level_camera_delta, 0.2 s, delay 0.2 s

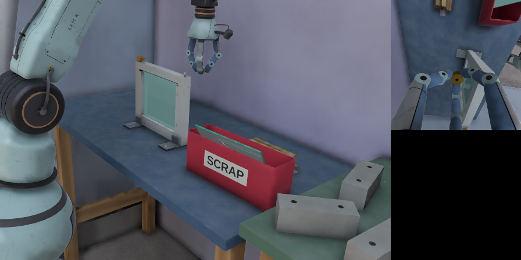R 34 272 1213, 1 100 1, -95 1 -32, 21, tips 0 -16 146, 17 9 146, -17 10 146. Base. Camera 512, 2 36 93, 100 -5 0

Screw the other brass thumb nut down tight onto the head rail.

R457473460500469500485t500509496i487495494m512493494
